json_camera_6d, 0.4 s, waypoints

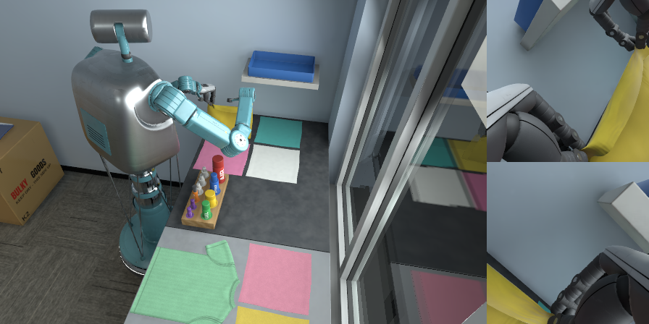R 28 -293 1761, 4 52 86, 19 -84 50, 0, tips 16 29 124, 21 43 123, 6 42 123. L -162 -316 1779, 15 56 81, -63 69 -36, 0, tips 16 -32 123, 21 -44 123, 4 -43 124. Base. Camera 1193, 2 -73 -68
{"right": {"position": [0.028, -0.293, 1.761], "rotation": [-0.982, -0.141, 0.127, 0.186, -0.844, 0.503], "gripper": 0.000, "thumb": [0.016, 0.029, 0.124], "index": [0.021, 0.043, 0.123], "middle": [0.006, 0.042, 0.123]}, "left": {"position": [-0.162, -0.316, 1.779], "rotation": [0.758, 0.459, -0.462, -0.634, 0.686, -0.358], "gripper": 0.000, "thumb": [0.016, -0.032, 0.123], "index": [0.021, -0.044, 0.123], "middle": [0.004, -0.043, 0.124]}, "base": [0.000, 0.000, 0.000]}

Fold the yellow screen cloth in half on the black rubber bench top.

{"right": {"position": [0.038, -0.292, 1.794], "rotation": [-0.982, -0.140, 0.129, 0.186, -0.847, 0.499], "gripper": 0.000, "thumb": [0.017, 0.054, 0.114], "index": [0.018, 0.030, 0.116], "middle": [0.005, 0.038, 0.120]}, "left": {"position": [-0.153, -0.315, 1.812], "rotation": [0.758, 0.457, -0.465, -0.632, 0.690, -0.351], "gripper": 0.000, "thumb": [0.018, -0.055, 0.114], "index": [0.018, -0.029, 0.116], "middle": [0.005, -0.038, 0.121]}, "base": [0.000, 0.000, -0.001]}
